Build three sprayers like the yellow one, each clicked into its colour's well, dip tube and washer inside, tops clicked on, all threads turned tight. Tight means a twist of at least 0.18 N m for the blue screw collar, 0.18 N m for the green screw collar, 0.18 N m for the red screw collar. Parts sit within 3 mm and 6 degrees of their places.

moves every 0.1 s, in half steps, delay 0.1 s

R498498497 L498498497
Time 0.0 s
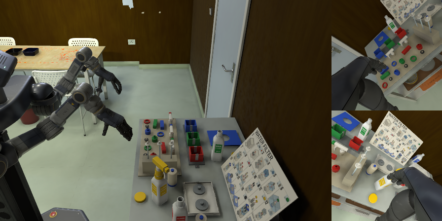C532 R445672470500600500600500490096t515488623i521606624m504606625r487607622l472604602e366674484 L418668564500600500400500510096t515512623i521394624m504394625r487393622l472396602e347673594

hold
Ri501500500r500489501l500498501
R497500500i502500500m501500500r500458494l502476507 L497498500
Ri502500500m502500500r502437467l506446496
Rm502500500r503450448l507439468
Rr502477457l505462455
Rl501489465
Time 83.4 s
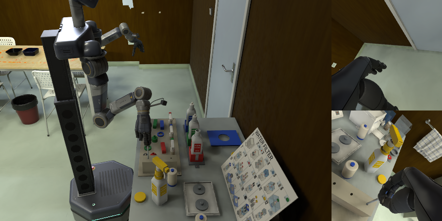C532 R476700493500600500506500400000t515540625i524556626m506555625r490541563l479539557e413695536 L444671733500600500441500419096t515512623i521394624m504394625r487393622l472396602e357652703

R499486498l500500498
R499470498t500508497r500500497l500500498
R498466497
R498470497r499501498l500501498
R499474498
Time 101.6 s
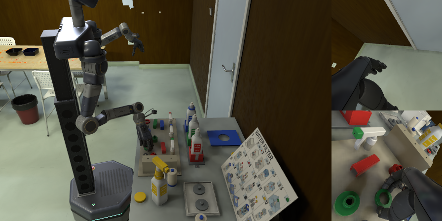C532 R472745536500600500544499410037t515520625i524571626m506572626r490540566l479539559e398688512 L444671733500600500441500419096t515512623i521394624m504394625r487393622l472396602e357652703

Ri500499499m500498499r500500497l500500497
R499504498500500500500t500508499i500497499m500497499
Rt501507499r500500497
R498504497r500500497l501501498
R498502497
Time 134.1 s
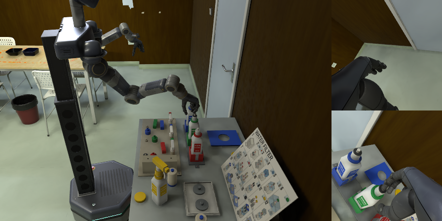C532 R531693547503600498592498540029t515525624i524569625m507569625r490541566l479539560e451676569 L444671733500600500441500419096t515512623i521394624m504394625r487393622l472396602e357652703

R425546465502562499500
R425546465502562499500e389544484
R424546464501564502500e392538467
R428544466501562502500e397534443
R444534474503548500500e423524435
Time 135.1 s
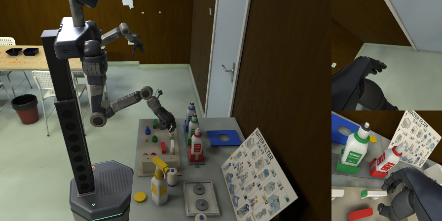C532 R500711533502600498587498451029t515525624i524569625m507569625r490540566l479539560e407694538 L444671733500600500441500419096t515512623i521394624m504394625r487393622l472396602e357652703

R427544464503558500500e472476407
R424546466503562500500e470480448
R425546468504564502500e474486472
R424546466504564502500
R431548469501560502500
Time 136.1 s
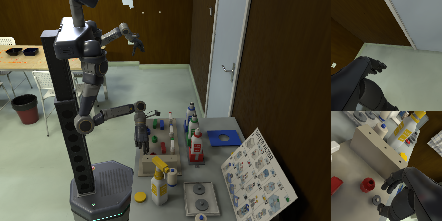C532 R470736519500600499517499401029t515525624i524569625m507569625r490540566l479539560e395687512 L444671733500600500441500419096t515512623i521394624m504394625r487393622l472396602e357652703

hold
hold
R500518500e504500495
R500534500t500504500i499497500m500496500e504500495
R499536498i499496500m500495500e502500499
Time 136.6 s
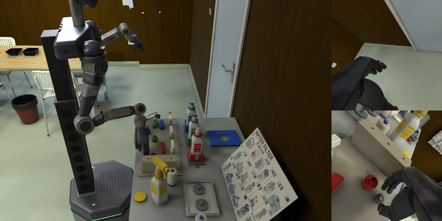C532 R470740519500600500517500402029t515525624i524569625m507569625r490540566l479539560e395687511 L444671733500600500441500419096t515512623i521394624m504394625r487393622l472396602e357652703

R499528498t500504500i500496500m500495500
R498514497t500504500i500496500m500495500
R499504498t500499500i500496500m500495500
Rt500501500i499500500m500499500
Rt501506498i500499499m499498498r500500499l500500499
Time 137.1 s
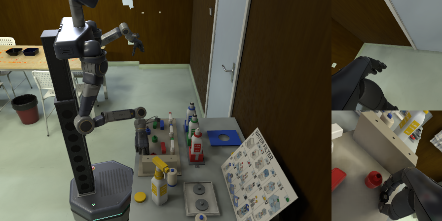C532 R470745519500600500517500401020t515528624i524564625m507563626r490540566l479539560e395687511 L444671733500600500441500419096t515512623i521394624m504394625r487393622l472396602e357652703

Rt501508498i500498499r500500497l500500497
Rt501508498i500497499m500497499l501500497
Rt501506499i499496499r500500497
Rr500500497l501501498
R499498498t500506499m500496499l500500498
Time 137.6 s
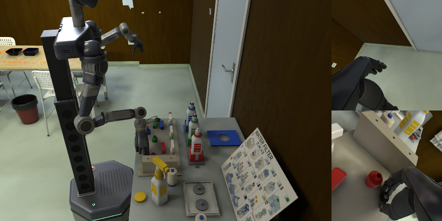C532 R470745519500600500517500402019t515530624i524565625m506563625r491540562l479539557e395687511 L444671733500600500441500419096t515512623i521394624m504394625r487393622l472396602e357652703

R499486498r500500497l500500498
R500472497l500500498
R503452498502496499500
R510436497500492500500r499501499l500501498
R532426497500488500500e519510516
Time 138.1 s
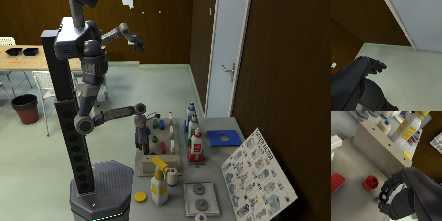C532 R471737519500600500519500402019t515530624i523564625m506563625r491540559l479540553e395687511 L444671733500600500441500419096t515512623i521394624m504394625r487393622l472396602e357652703

R553422498500486500500
R566432496500486500500r500501499l500501499
R573446494499488498500
R569456497499488498500
R565460497500488500500e565504665
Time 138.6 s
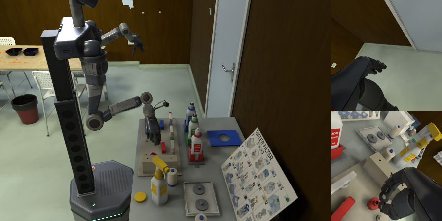C532 R487719518500600501531501405019t515530624i523564625m506563625r490542558l478541552e404693529 L444671733500600500441500419096t515512623i521394624m504394625r487393622l472396602e357652703

R564460496497490500500e578486641
R577454494496488498500e594472610
R587448494499486498500
R592444490499486498500
R593444492498486497500
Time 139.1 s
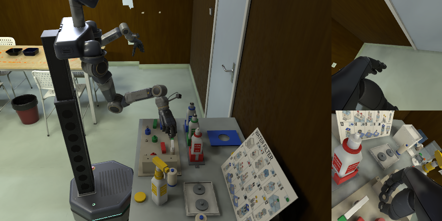C532 R508707518499600501542501409019t515530624i523564625m506563625r490542558l478541552e427689565 L444671733500600500441500419096t515512623i521394624m504394625r487393622l472396602e357652703

R591444493498486497500
R589444493499486498500
R583446495499488498500
R575454495499488498500
R561472495499490498500
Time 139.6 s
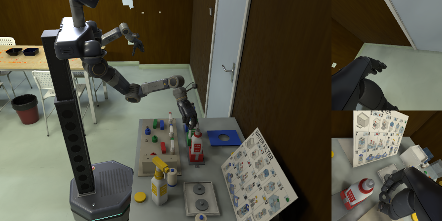C532 R532692517499600500553500415019t515530624i523564625m506563625r490542558l478541552e452675570 L444671733500600500441500419096t515512623i521394624m504394625r487393622l472396602e357652703

R546492496500492497500
R528514497
R512528496
R503522498
hold
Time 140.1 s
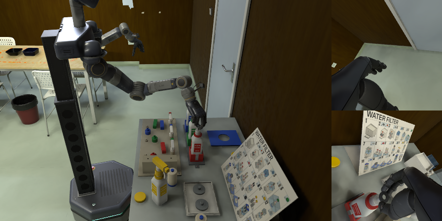C532 R541694517500600500557500418019t515530624i523564625m506563625r490542558l478541552e459670568 L444671733500600500441500419096t515512623i521394624m504394625r487393622l472396602e357652703

hold
hold
R496510498499498498500
R496520498e488508504
R497524500499500498500
R499520498t500505499i500498500m500498499r500501500
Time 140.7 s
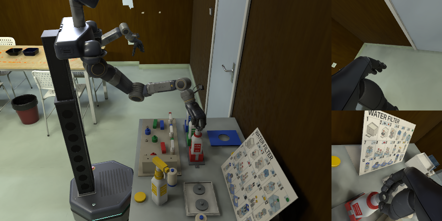C532 R541696517501600499557499418019t515530624i523564625m506563625r490542558l478541552e457672568 L444671733500600500441500419096t515512623i521394624m504394625r487393622l472396602e357652703

Rt500502500i500499500m500499500r500501500
Rt500499500i500501500m500501500r500499500
Rt500498500i500502500m500502500r500499500
Rt500497500i500504500m500504500
Rt500497500i500504500m500504500
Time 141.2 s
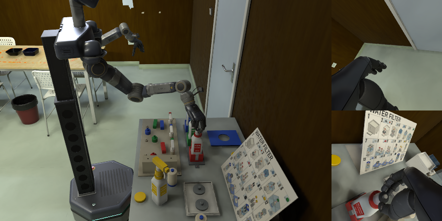C532 R541699517501600499557498418022t514528625i524565625m507564625r490541558l478541552e456673568 L444671733500600500441500419096t515512623i521394624m504394625r487393622l472396602e357652703

Rt500497500i500501500m500504500r500500502l500499501
Ri500501500
R499496498t501497500i500502500m500504500r500499506l500498505
R499476498500498500500t501494500i500506500m500506500l500500504
R497458500500492500500r500499504l500499503
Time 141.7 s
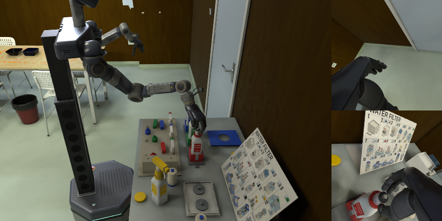C532 R541698517501600499557498418030t514524625i524569625m507569625r490541560l478540554e456673568 L444671733500600500441500419096t515512623i521394624m504394625r487393622l472396602e357652703

R491454501500482500500i500504500r500500502l501500502
R487464507500472500500r500500502
R478480514500466500500l500500502
R466498522501462502500l500500502
R448520538501452502500
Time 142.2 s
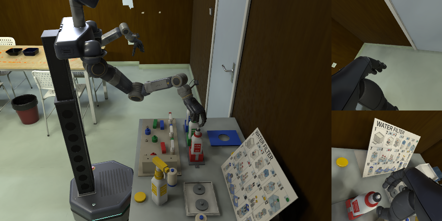C532 R539689519502600498572498431040t515519624i524575625m507574625r490540565l479539558e456673569 L444671733500600500441500419096t515512623i521394624m504394625r487393622l472396602e357652703

R432536552501442502500
R422542559500438500500
R420542560500436500500e403554469
R420544560501436502500
R420544560501434502500
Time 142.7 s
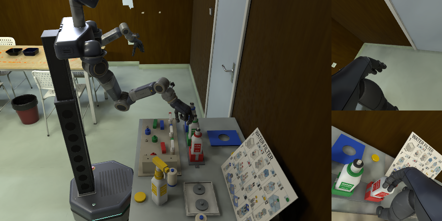C532 R521698533502600499597498477041t515519624i524575625m507575625r490540566l479539559e434687564 L444671733500600500441500419096t515512623i521394624m504394625r487393622l472396602e357652703

R419544559501434502500
R420544560502436503500
R420546560502436503500
R419546561502434503500
R419546561501434502500
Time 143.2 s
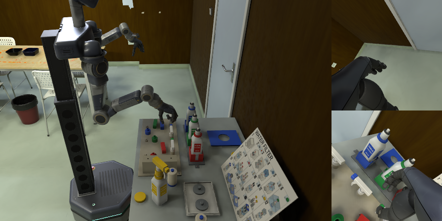C532 R499709550502600499593499538041t515519624i524575625m507575625r490540566l479539559e408695541 L444671733500600500441500419096t515512623i521394624m504394625r487393622l472396602e357652703

R420546563501436502500
R419546561502436503500
R422546559502436503500e479480441
R435550550501444502500e490484453
R450552536501456502500
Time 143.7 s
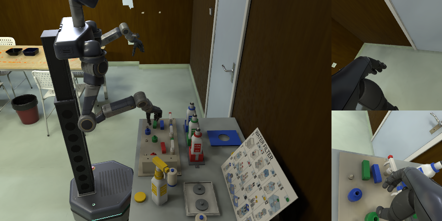C532 R478721567501600500553500584041t515519624i524575625m507575625r490540566l479539559e396690520 L444671733500600500441500419096t515512623i521394624m504394625r487393622l472396602e357652703

R468550521501476502500
R486542508
R496524501
R497508500
hold
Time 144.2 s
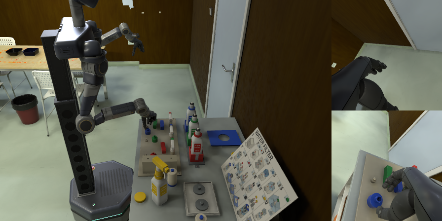C532 R470733573500600500535500594041t515519624i524575625m507575625r490540566l479539559e395688514 L444671733500600500441500419096t515512623i521394624m504394625r487393622l472396602e357652703

hold
R500514497
R500530497
R500538497
R499538498t500505500i500496500m500495500
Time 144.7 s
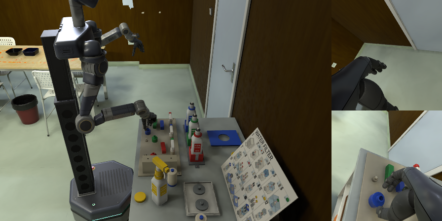C532 R470736573500600500535500594041t515519624i524575625m507575625r490540566l479539559e395688514 L444671733500600500441500419096t515512623i521394624m504394625r487393622l472396602e357652703

R499532498i500495500
R499522498t500505500m500495500
R499510498t500501500i500495500m500494500
Rt500502500i500499500m500499500
Rt500507499i500498500m500498499r500500499l500500499
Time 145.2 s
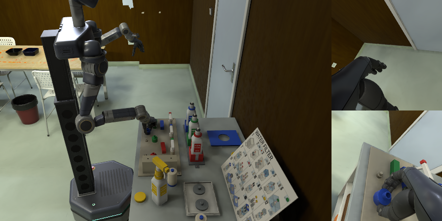C532 R470743573500600500535500594032t515523625i524570625m507569626r490540566l479539559e395688514 L444671733500600500441500419096t515512623i521394624m504394625r487393622l472396602e357652703

Rt501513497i499497499m500497498r500500497l501500497
R499502498i499496499
Rt501513497i499493498m499494498r500500497
Rt501512498r500500497l500500498
Rl500500498
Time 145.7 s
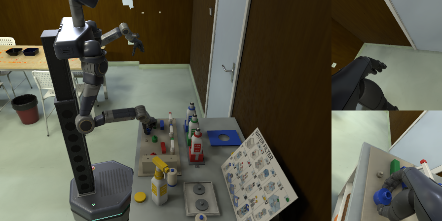C532 R470743573500600500535500594030t515525624i523570625m506569625r490540563l479539557e395688514 L444671733500600500441500419096t515512623i521394624m504394625r487393622l472396602e357652703

R499498498i500494499r500500497l500500498
R499484498500498500500r500500497l500501498
R502464499500494500500
R510440500500490500500t500512497r500501498l500501498
R523426501500484500500
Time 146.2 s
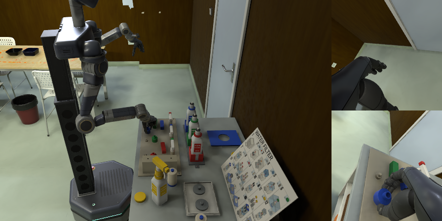C532 R471740573500600500533500594030t515524625i524570625m506569625r491540559l479540553e395688515 L444671733500600500441500419096t515512623i521394624m504394625r487393622l472396602e357652703

R540428503500482500500
R552438507500484500500r499501499l500501499
R557446511500486500500
R561450510500486500500
R569450510500484500500t501512497r500501499e605476629
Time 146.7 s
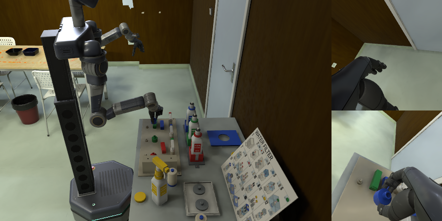C532 R482722575501600500519499598030t515524624i524570625m506569625r490541557l478542552e408694542 L444671733500600500441500419096t515512623i521394624m504394625r487393622l472396602e357652703

R576446509498482501500
R583442509497482500500
R586440509499482498500
R584440511502482499500
R583442512500482500500
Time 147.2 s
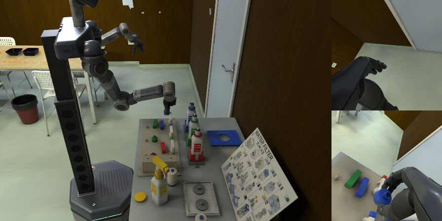C532 R503707578500600500503500600030t515525624i524570625m506569625r490542556l478542551e438684567 L444671733500600500441500419096t515512623i521394624m504394625r487393622l472396602e357652703

R583442512499482498500
R583442512500482497500
R581442510502482499500e585418495
R574448510500484500500
R564456510502486499500
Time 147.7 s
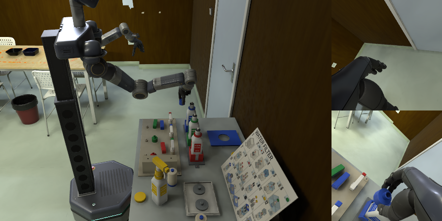C532 R527692582500600500485500599030t515525624i524570625m506569625r490542556l478542551e464665568 L444671733500600500441500419096t515512623i521394624m504394625r487393622l472396602e357652703

R551476505500488497500
R537498503500492497500
R521518502502496499500
R508524501
R502516499
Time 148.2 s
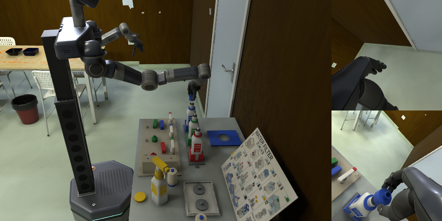C532 R540688584500600500476500597030t515525624i524570625m506569625r490542556l478542551e476651563 L444671733500600500441500419096t515512623i521394624m504394625r487393622l472396602e357652702

hold
Ri499493499m501495499r500501500
R496500498
hold
R499502498t501511498
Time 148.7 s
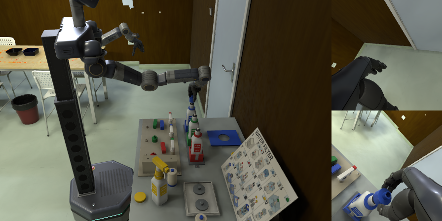C532 R540690584501600501476500597030t515525624i524570626m507569625r490543556l478542551e476651562 L444671733500600500441500419096t515512623i521394624m504394625r487393622l472396602e357652702

R499510498t501509499i499495499m500496499
R498520497501500502500t501508499
R496526498t501507498i499496499m500497499
R498526497t501507498r500500501l500500501
R498522497r500499502l501499501
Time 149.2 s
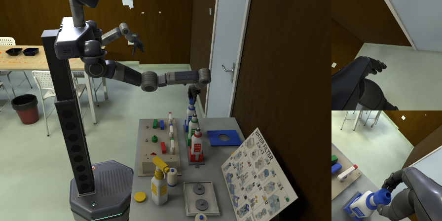C532 R540694585500600501476499597031t515524625i524570626m507569626r490543556l478542551e476652562 L444671733500600500441500419096t515512623i521394624m504394625r487393622l472396602e357652702

R498516497500506500500t501506499i499497499l501499502
R498508497500526500500r500499502
R498502497500552500500m499498499
R496502498500580500500t501505499l500500501
R496502498500598500500m500498500r500500501e423564554
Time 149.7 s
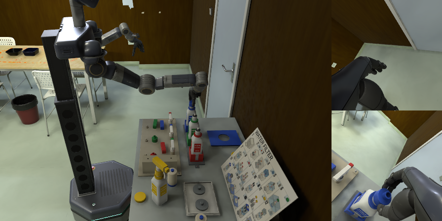C532 R540698584500600501495499600031t515524624i523570625m507569625r490541559l479541553e471659564 L444671733500600500441500419096t515512623i521394624m504394625r487393622l472396602e357652702

R496502498499610498500
R495502496500616500500i500497500
R495502496502616499500e414538542
R496502498500614500500
R494502499500610500500
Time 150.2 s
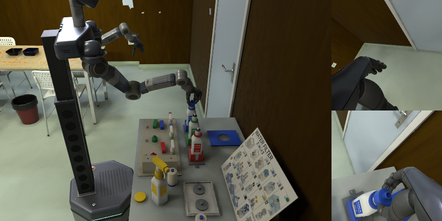C532 R540698584501600501582499557031t515524624i523570625m507569626r490541560l478541554e449673577 L444671733500600500441500419096t515512623i521394624m504394625r487393622l472396602e357652703

R494502499499608498500
R496502501500608500500
R496502501500608500500
R496502501500608500500
R498502501498610501500
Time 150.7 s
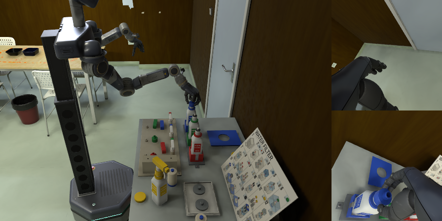C532 R539698584501600500592499460031t515524624i524570626m507569626r490541560l478541554e440671586 L444671733500600500441500419096t515512623i521394624m504394625r487393622l472396602e357652703

R500500500498604501500
R499500498499586498500
R499500498499560498500t501503500i500498500m500498500
R498498497500534500500t500501500i500499500m500499500
R498498497501508502500t500499500i500501500m500501500
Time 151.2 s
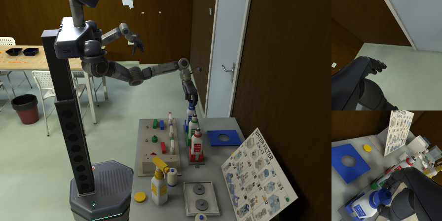C532 R539698585501600499533498406031t515524624i524570626m507570626r490541560l478541554e454656590 L444671733500600500441500419096t515512623i521394624m504394625r487393622l472396602e357652703

R499498498501480502500t500498500i500503500m500503500e485510506
R499498498503452500500t500496500i500504500m500504500
R499496498503422500500t500496500i500504500m500505500
R499496498501402502500i500503500m500504500r500500501l500500501
R498496497500396500500r500500502l500500502
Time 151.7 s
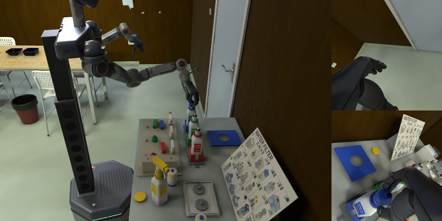C532 R539698585500600501559501419039t514520624i524574626m507574626r490541560l478541554e447662590 L444671733500600500441500419096t515512623i521394624m504394625r487393622l472396602e357652703

R499498496499396498500m500501499l501498503e468540479
R499498496499396498500t501500500r500500502l501498503
R498500497500394500500r500500502l501499503
R498500497500394500500m499500500l500500502
R499500496500394500500r500500502
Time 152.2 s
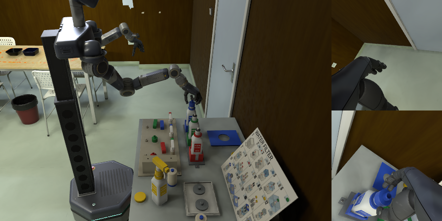C532 R539698585500600500600500504043t515519624i524576626m507576625r490541563l479539558e441673584 L444671733500600500441500419096t515512623i521394624m504394625r487393622l472396602e357652703

R499500496501394502500l500500501e563484467
R499500498501394502500
R499498498501394502500r500499501
R498498497501394502500
R498498497501394502500e581438451
